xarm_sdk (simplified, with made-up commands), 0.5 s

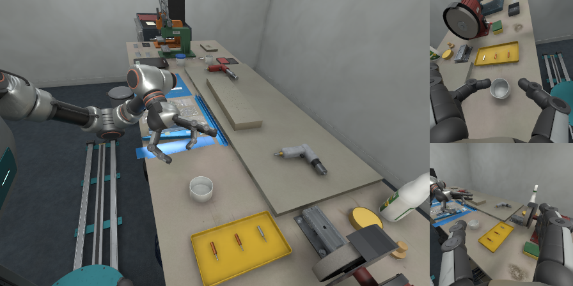R 403 -305 1191, 81 58 -7, 58 -81 12, 126, tips 0 -75 145, 23 74 147, 0 74 147, -23 74 147. L 498 60 1072, 24 -80 -55, -93 -4 -36, 46, tips 0 39 138, 23 -102 129, 0 -24 131, -23 -102 129. Camera 417 -327 1459, 31 68 -66, 93 -35 8
right.set_servo_cartesian([402.8, -305.2, 1191.5, 119.7, -81.9, 95.8])
right.set_gripper_position(850)
right.move_thumb(0.0, -75.3, 145.1)
right.move_index(23.0, 73.6, 146.7)
right.move_middle(0.0, 73.6, 146.7)
right.move_ring(-23.0, 73.6, 146.7)
left.set_servo_cartesian([498.5, 59.7, 1072.4, -146.8, -49.0, -113.9])
left.set_gripper_position(308)
left.move_thumb(0.0, 38.9, 138.0)
left.move_index(23.0, -102.4, 129.3)
left.move_middle(0.0, -24.4, 130.9)
left.move_ring(-23.0, -102.4, 129.3)

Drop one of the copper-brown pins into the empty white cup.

right.set_servo_cartesian([402.6, -305.3, 1191.7, 119.4, -81.9, 96.2])
left.set_servo_cartesian([519.6, -30.7, 1014.8, -161.8, -38.9, -117.9])
left.set_gripper_position(187)
left.move_thumb(0.0, 23.8, 128.6)
left.move_index(23.0, -102.4, 129.2)
left.move_middle(0.0, -21.5, 130.2)
left.move_ring(-23.0, -102.4, 129.2)
